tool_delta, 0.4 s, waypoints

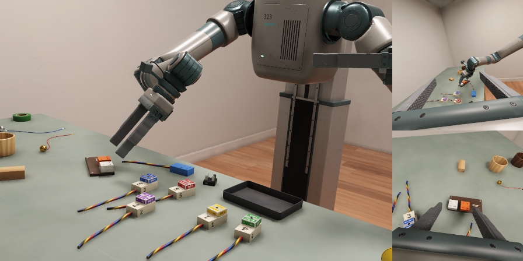R -179 310 1008, -61 76 -21, -33 0 94, 91. L 257 60 854, -95 7 31, 32 9 94, 128. Camera 376, 1 25 97, 100 -5 0

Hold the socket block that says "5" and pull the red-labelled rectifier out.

R503506551502499500500 L500500500500500500500
